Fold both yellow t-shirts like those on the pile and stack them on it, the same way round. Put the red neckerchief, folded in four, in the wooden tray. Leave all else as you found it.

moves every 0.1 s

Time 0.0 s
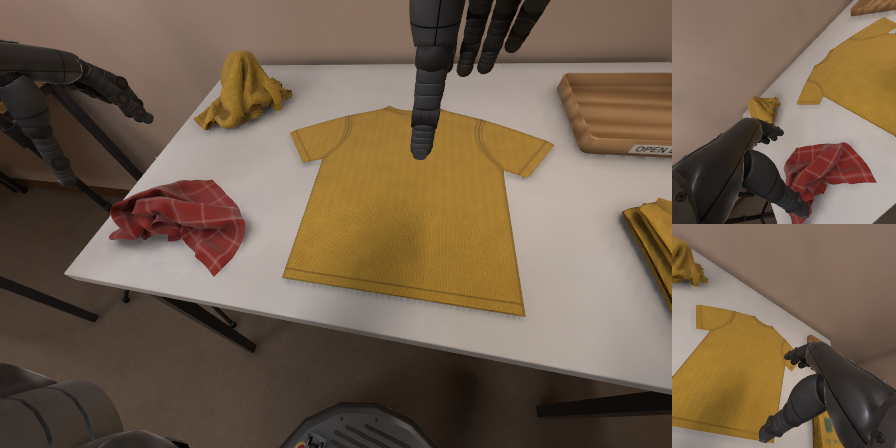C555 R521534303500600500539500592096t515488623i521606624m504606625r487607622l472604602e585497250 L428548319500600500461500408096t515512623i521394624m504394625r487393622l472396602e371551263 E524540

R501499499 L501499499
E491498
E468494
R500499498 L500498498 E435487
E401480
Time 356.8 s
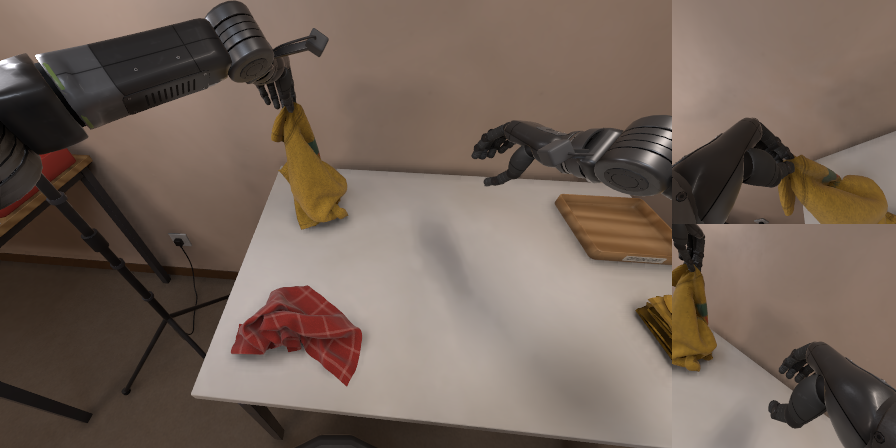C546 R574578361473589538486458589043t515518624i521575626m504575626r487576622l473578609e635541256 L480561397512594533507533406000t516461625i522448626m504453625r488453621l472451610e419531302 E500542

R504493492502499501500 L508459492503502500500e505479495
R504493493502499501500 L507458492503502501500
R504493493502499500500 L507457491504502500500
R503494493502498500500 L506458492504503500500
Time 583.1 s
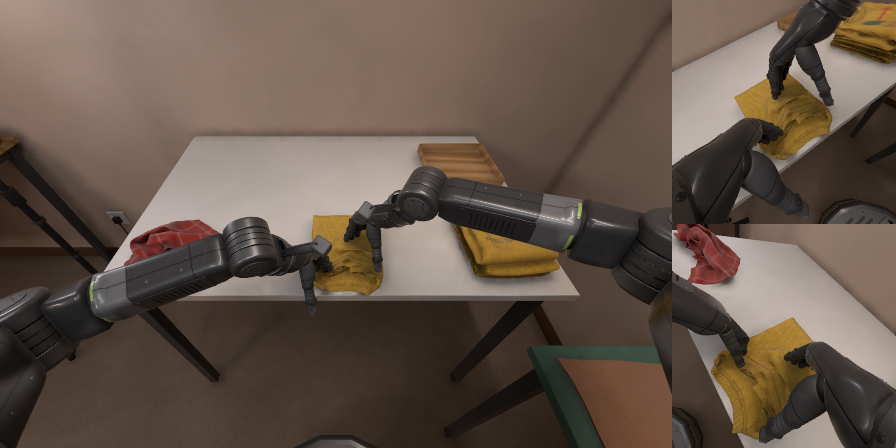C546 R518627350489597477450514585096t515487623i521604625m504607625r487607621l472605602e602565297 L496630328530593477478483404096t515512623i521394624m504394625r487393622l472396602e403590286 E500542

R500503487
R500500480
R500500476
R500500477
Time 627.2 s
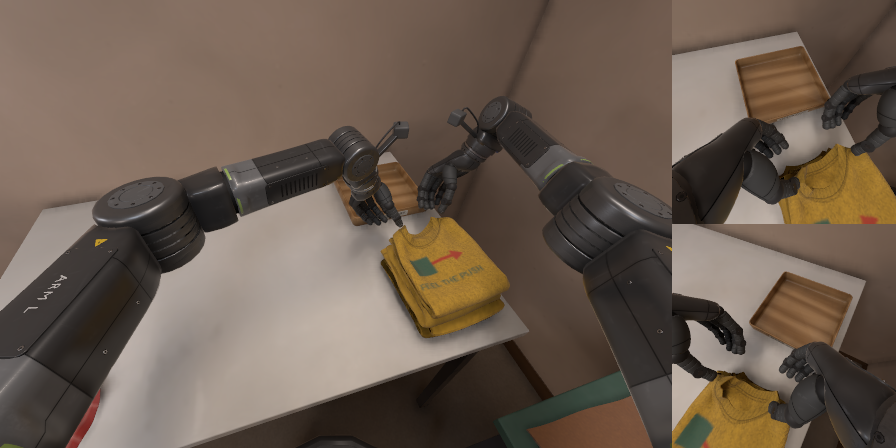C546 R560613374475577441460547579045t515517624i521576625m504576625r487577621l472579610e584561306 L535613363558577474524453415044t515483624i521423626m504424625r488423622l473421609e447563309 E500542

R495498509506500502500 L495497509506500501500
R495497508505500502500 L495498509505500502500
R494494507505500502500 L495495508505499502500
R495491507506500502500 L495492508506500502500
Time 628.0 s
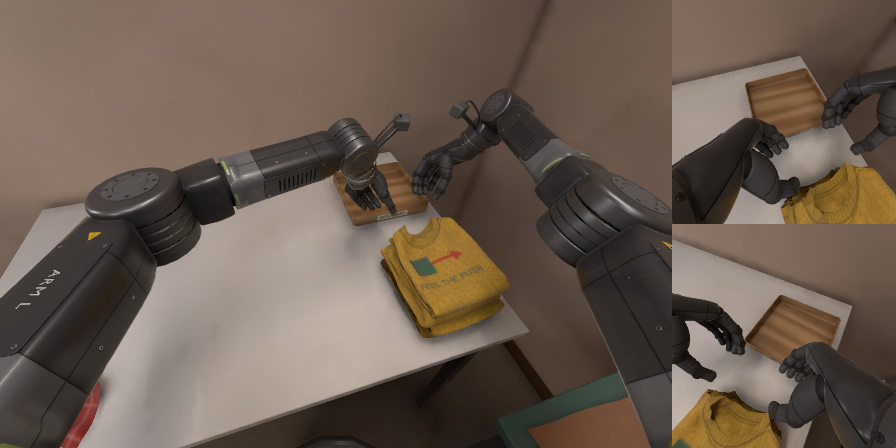C546 R557609381471583452458534584045t515517624i521576625m504576625r487577621l472579610e581560307 L532609370554583484527466410044t515483624i521423626m504424625r488423622l473421609e446560310 E500542

L498496501
R498498498501500500500
hold
hold
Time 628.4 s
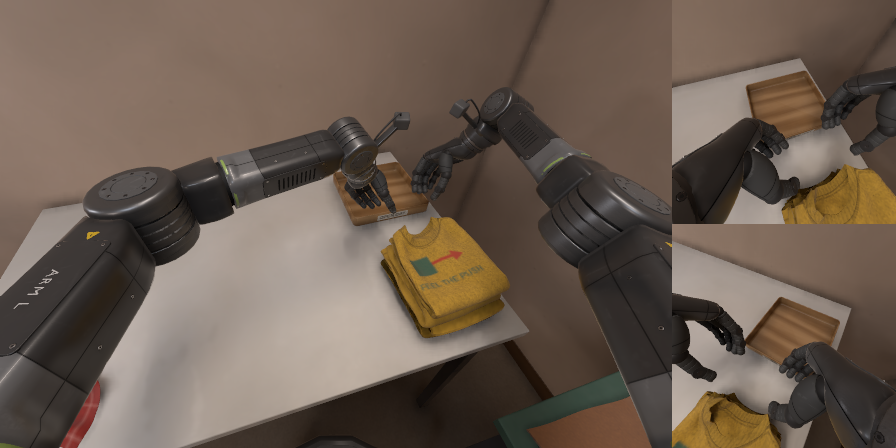C546 R557609381471583453458533584045t515517624i521576625m504576625r487577621l472579610e582560306 L532609371554583486527467410044t515483624i521423626m504424625r488423622l473421609e446560310 E500542

R499498498
hold
hold
hold
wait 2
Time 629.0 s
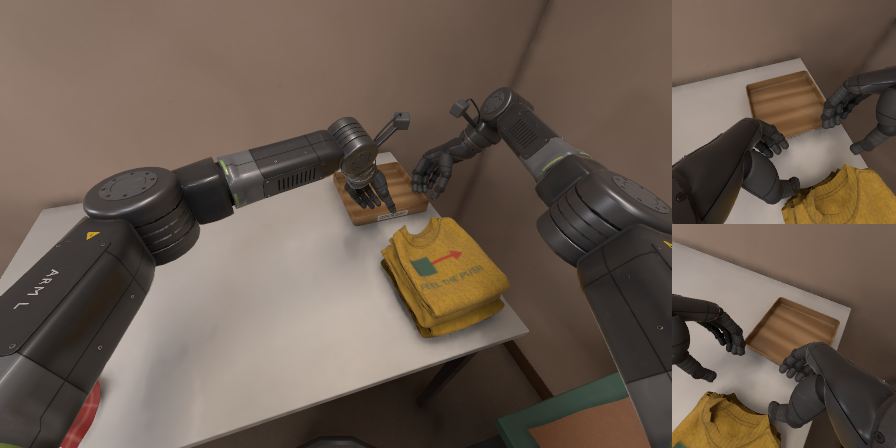C546 R557609381470583452458533584045t515517624i521576625m504576625r487577621l472579610e581559307 L532609371554583485527467410044t515483624i521423626m504424625r488423622l473421609e446560310 E500542

R499498496
hold
hold
R499499498
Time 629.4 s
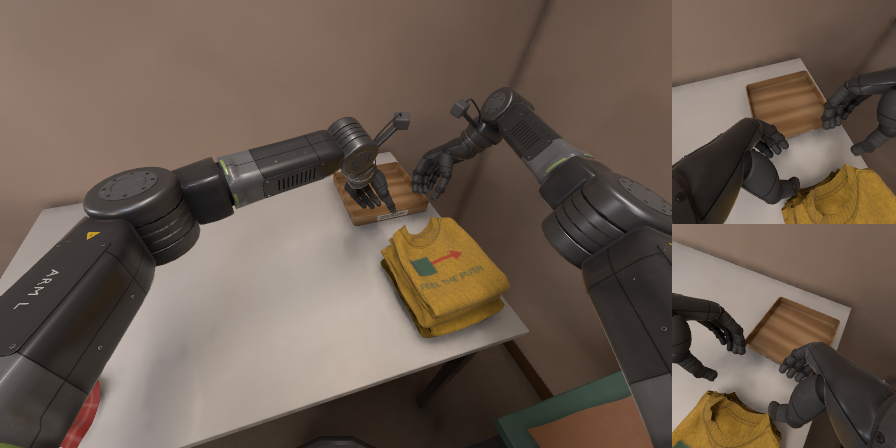C546 R557609381471583453458533584045t515517624i521576625m504576625r487577621l472579610e583560306 L532609371554583485527467410044t515483624i521423626m504424625r488423622l473421609e446560310 E500542

hold
hold
R496492495t500506500i500495500m500495500r500495500l500497500 L496493497t500495500i500505500m500505500r500505500l500504500
R493484493 L492488495e492491501
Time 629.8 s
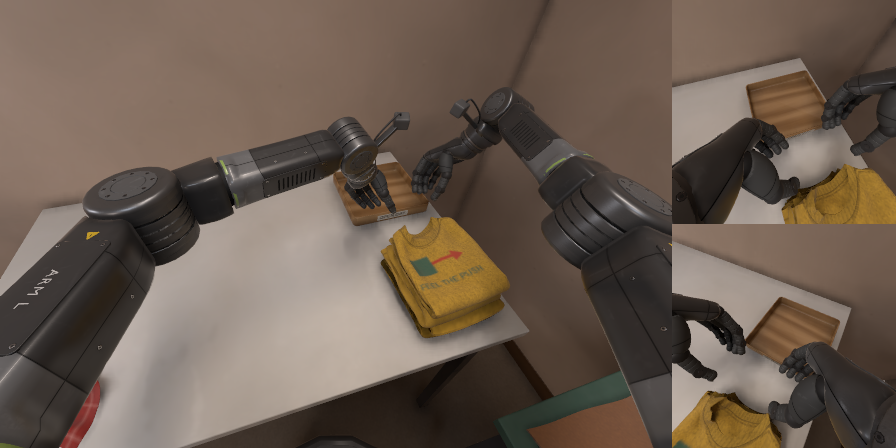C546 R556608380470583452458533584043t515518624i521575625m504576625r488576621l472579610e584560306 L532608370554583485527467410043t515482624i521424626m504425625r488424622l473422609e446560309 E500542

R490475489i500495500l500497500e520492494 L486480493t500495500i500505500m500505500r500505500l500504500
R487470487t501503500i500499500m500499500r500497500l500495500e519489493 L481476491t500499500i500501500m500501500r500503500l500504500
R485473484501501500500t501514497i500493499m500497499 L475478489501502501500t500492499i500505499m500503499
R483482482503501499500t500501500i500499500m500499500l500498500 L472484488502504503500t500499500i500502500m500501500l500501500
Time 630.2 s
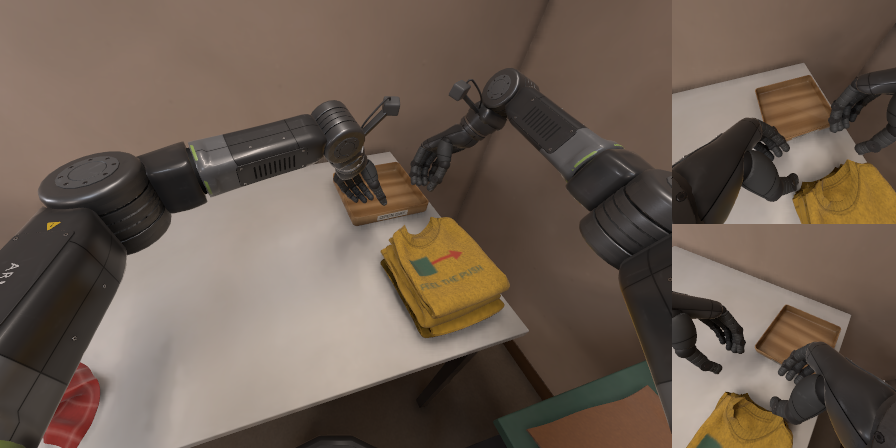C546 R552598376471583453458533585030t515526624i521570625m504571625r488571621l472573610e593557303 L525600367554583486526467409033t515477624i521429625m504429625r488430622l473427609e437555309 E500542

R483491480505502498500t501511497i500493498m500496499l500499500 L469490488504507504500t500495499i500504499m500502499l500501500
R484496479507502497500t500494502i500502501m500499501 L467492488505510505500t501487497i500508498m500505499
R485498478507503497500 L466495487506511506500t500501500i500499500m500500501
R485497478508503497500 L465495486506512506500t500504501i500497501m500499501
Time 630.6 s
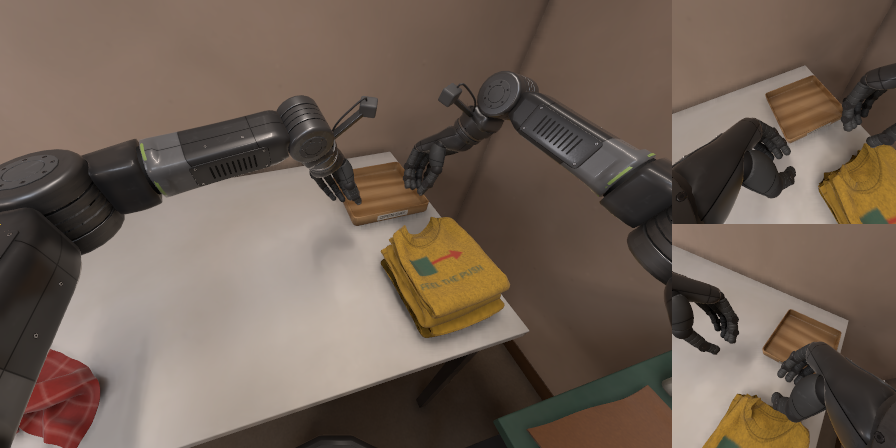C546 R546596368473588461462527588027t515527624i521568625m504569625r488570621l472572610e604557296 L512597363546587486517475405018t516467622i521436624m504433625r488430622l472428609e424553306 E500542

R485498477508503497500i500501500 L464496486506512506500e465494487
R486498477508502497500t500499500 L462496487506511506500
R486498476508502497500e515496488 L461497486506511507500
R487499476508502497500e514495489 L460498485506511507500
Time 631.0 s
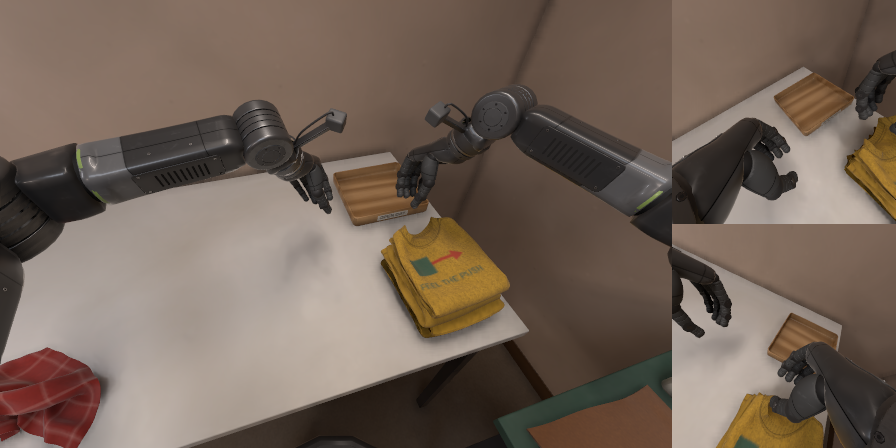C546 R541596360476593473466518592030t515524625i521569625m504569625r488570621l472572610e612557291 L497597358536592487503485401029t515475624i521431625m504431626r488430622l472428609e410551301 E500542

R488498475508502497500 L459497485506511506500
R489499475508503497500 L457498485506512506500
R489498474508503497500 L455497485506512506500
R490499474508502497500 L455498484506511506500e464497469
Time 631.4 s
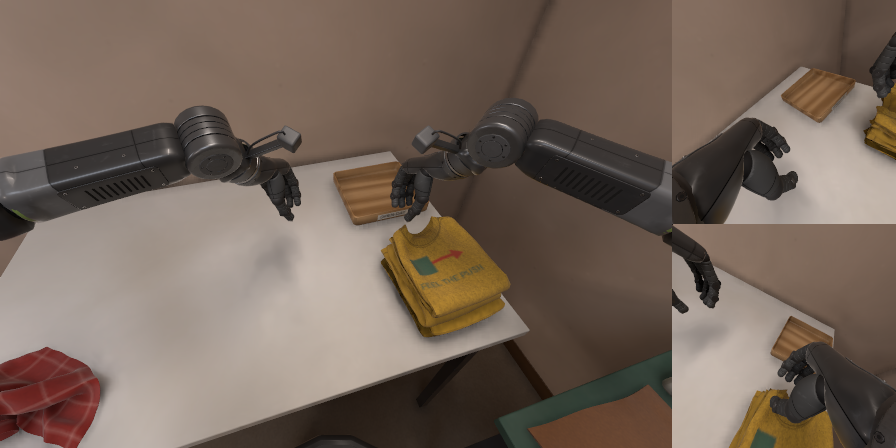C546 R537596352478596484470510595030t515524625i521569625m504569625r488570621l472572610e617555287 L482596353527596490490493401029t515475624i521431625m504431626r488430622l472428609e395551291 E500542

R492498476507502497500 L458499485505510506500
R493498478506502497500 L463499487505509505500
R495499483504502498500 L470499490504507504500
R497500488503501498500 L479499493502505502500
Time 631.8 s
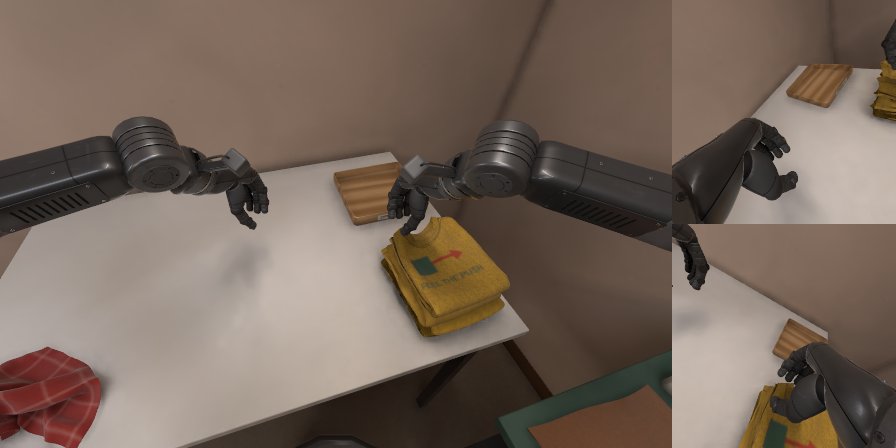C546 R534596343482598494474501596030t515524625i521569625m504569625r488570621l472572610e619555285 L464596347518598495476500403029t515475624i521431625m504431626r488430622l472428609e384550280 E500542

L489499496501502501500
R500499497
hold
hold
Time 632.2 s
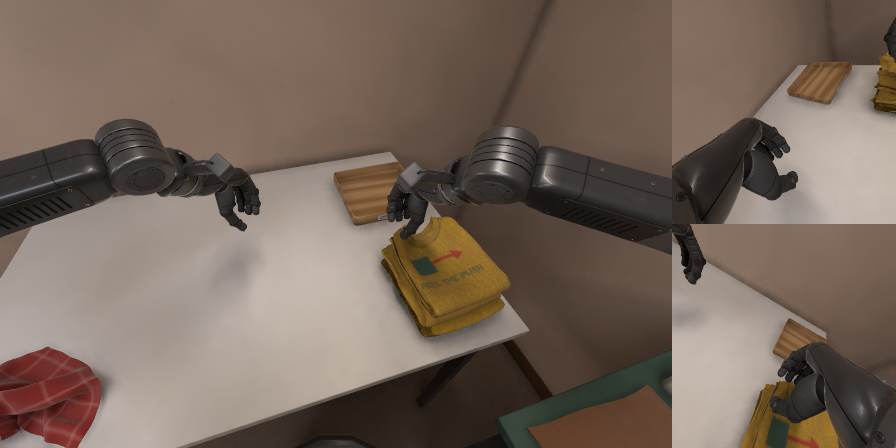C546 R533596341483599495474500597030t515524625i521569625m504569625r488570621l472572610e619555285 L461596346517598496474500403029t515475624i521431625m504431626r488430622l472428609e382551277 E500542

hold
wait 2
R501500501 L501499499
hold
hold
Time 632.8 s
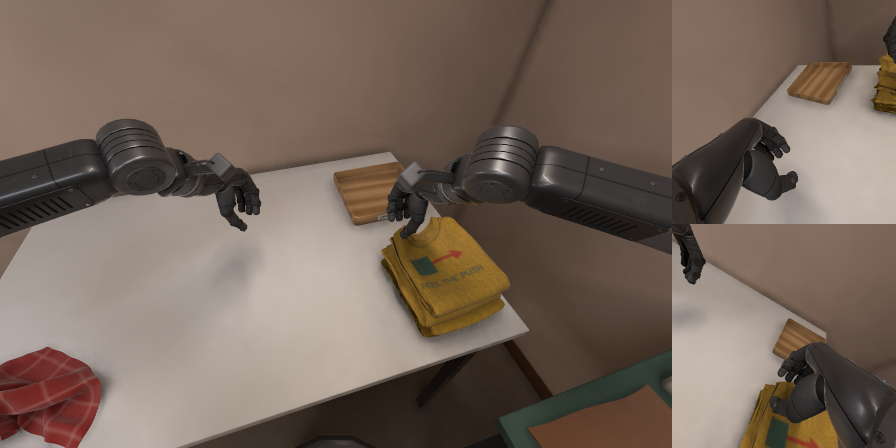C546 R534596342483599495474500597030t515524625i521569625m504569625r488570621l472572610e619555285 L461596346517598496474500403029t515475624i521431625m504431626r488430622l472428609e382551278 E500542

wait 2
B498504502
B494512505
B489521509
B484530513
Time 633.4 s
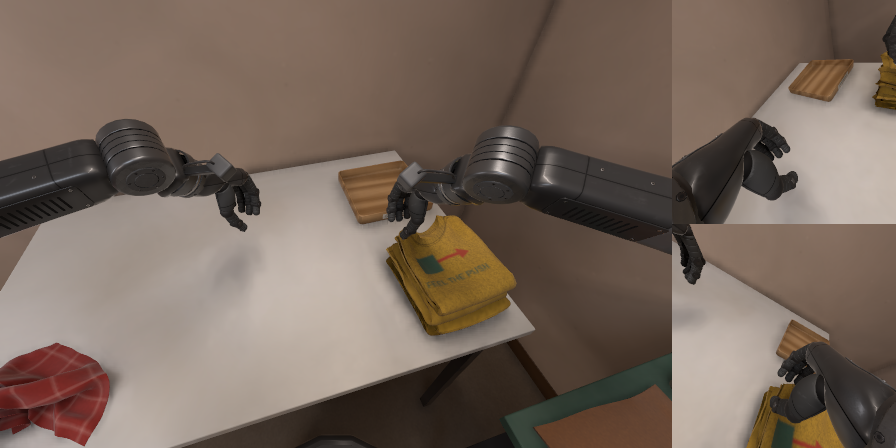C547 R533596341483598495474500597030t515524625i521569625m504569625r488570621l472572610e618555284 L460596346517598495474500403029t515475624i521431625m504431626r488430622l472428609e381551277 E500542

L496499498500500500500 B480538516
R498498498 B476545519
L499499499 B473550522
B470556525
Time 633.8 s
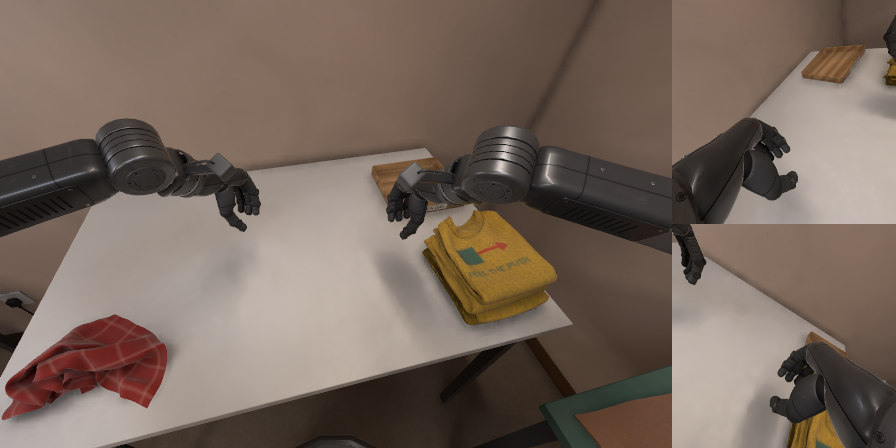C547 R533596341483598495474500597030t515524625i521569625m504569625r488570621l472572610e619555284 L461596346517598495474500403029t515475624i521431625m504431626r488430622l472428609e382551277 E500542

B468560526
B467562527
L499499499 B465564528
B465565528
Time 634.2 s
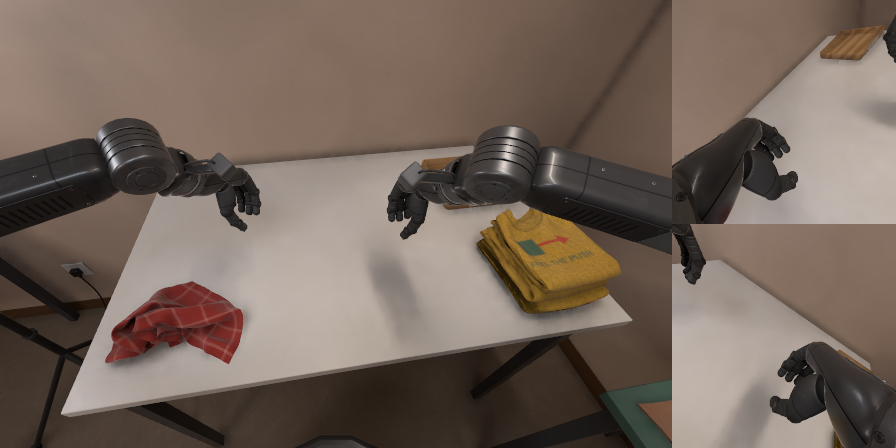C546 R534596341483599495474500597030t515524625i521569625m504569625r488570621l472572610e619555284 L461596346517598495474500403029t515475624i521431625m504431626r488430622l472428609e382550277 E500542

B466563527
B467562527
B468558526
B470555524
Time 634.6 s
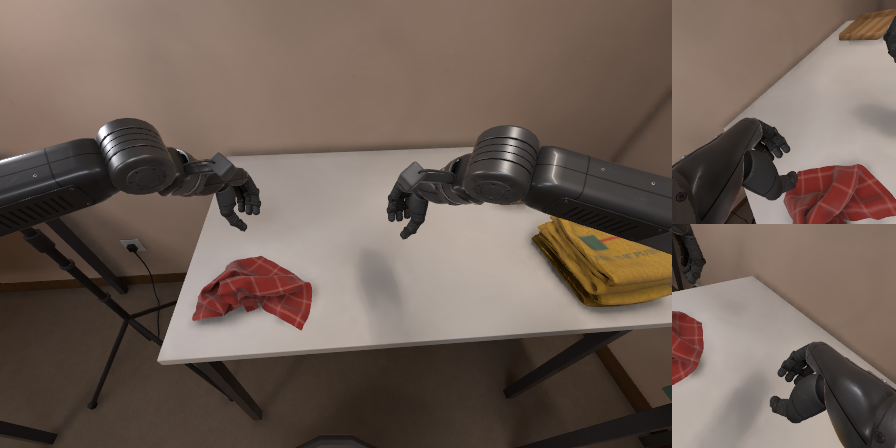C546 R534596342484599495474500597030t515524625i521569625m504569625r488570621l472572610e616555284 L461596346517598495474500403029t515475624i521431625m504431626r488430622l472428609e380551275 E500542

B474548521
B478542518
B482534515
B486527511
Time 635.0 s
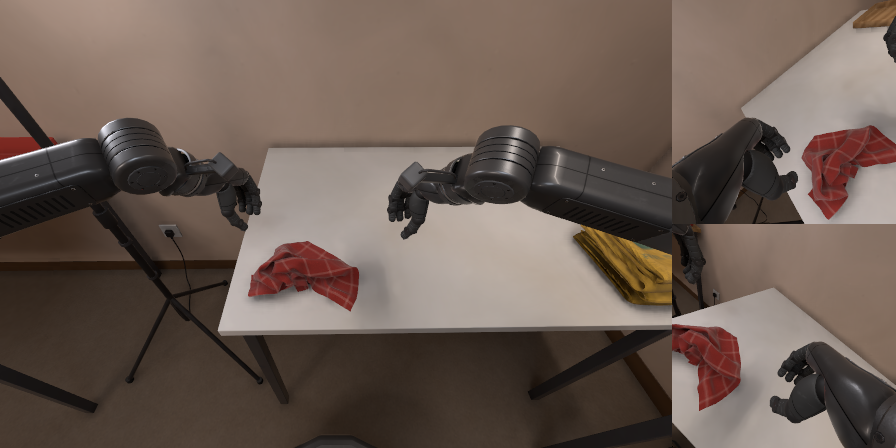C546 R534596342484599495474500597030t515524625i521569625m504569625r488570621l472572610e620555285 L462596347517598495474500403029t515475624i521431625m504431626r488430622l472428609e384551279 E500542

B491518508
B496509504
hold
hold
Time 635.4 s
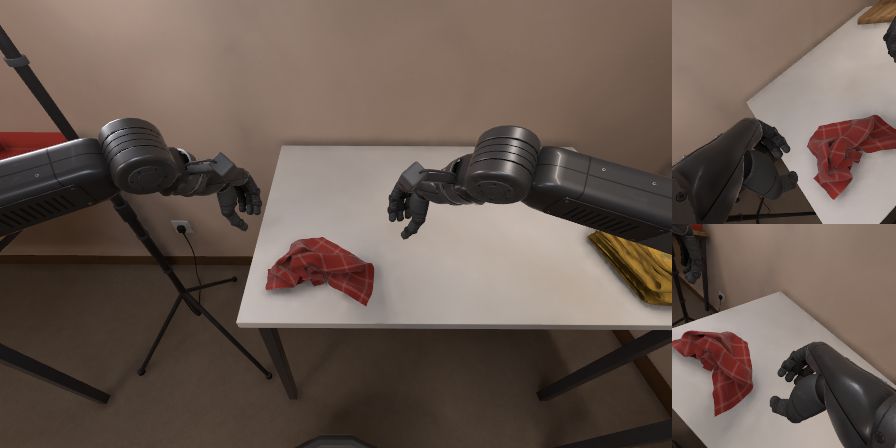C546 R534596342484599495474500597030t515524625i521569625m504569625r488570621l472572610e620555285 L462596347517598495474500403029t515475624i521431625m504431626r488430622l472428609e384551279 E500542

hold
hold
hold
hold
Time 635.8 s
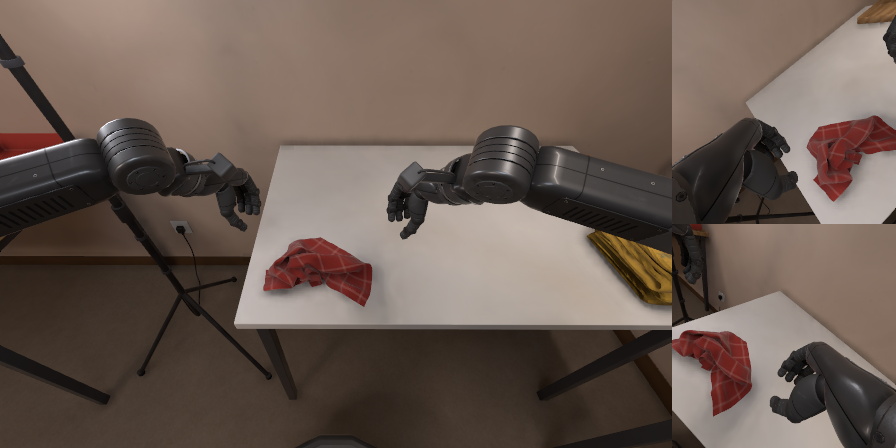C546 R534596342483599495474500597030t515524625i521569625m504569625r488570621l472572610e619555284 L461596346517598495474500403029t515475624i521431625m504431626r488430622l472428609e383551278 E500542

hold
hold
R498502497t500502500i500499500m500499500r500498500l500498500
R495505494
